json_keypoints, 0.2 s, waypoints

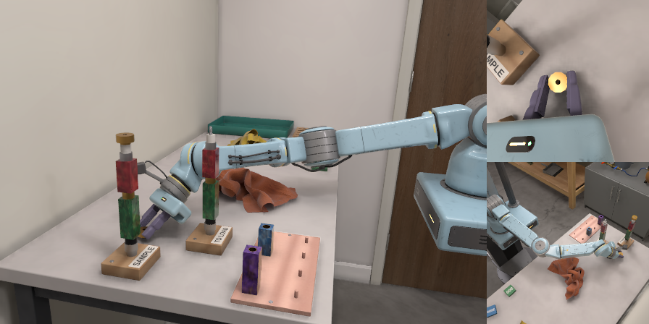R 796 354 20, 48 61 -63, 79 -62 0, 28. Base. Camera 420 1055 399, 21 -93 -29, -97 -23 3
{"arm": {"points": [737.9, 280.5, 95.4, 776.8, 369.0, 20.2, 814.6, 339.3, 20.2]}, "base": [0.0, 0.0, 0.000]}

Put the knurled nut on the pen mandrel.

{"arm": {"points": [738.0, 279.6, 123.4, 787.9, 359.3, 48.2, 803.7, 347.0, 48.2]}, "base": [-0.1, 0.0, 0.000]}
